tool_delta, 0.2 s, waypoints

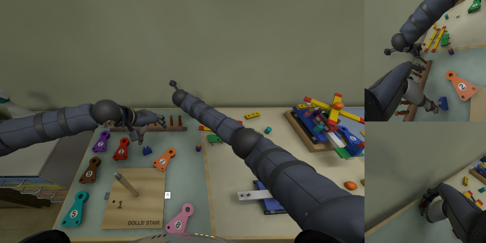R 51 604 562, -13 97 21, 86 0 51, 11, tips 15 35 123, 24 63 125, 6 59 124, -10 42 57, -22 41 52. L -120 497 334, 1 100 0, -72 1 -70, 96, tips 15 12 123, 24 -106 124, 6 -106 126, -10 -40 66, -21 -39 59. Base. Head 0 52. Camera 621, 0 78 62, 100 0 0

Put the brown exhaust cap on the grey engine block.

R502500488500500500489t501507498i499493498m500499500r499501499l500500500 L500500500500500500499t500500500i500500500m500500500r500500500l500500500 E500499
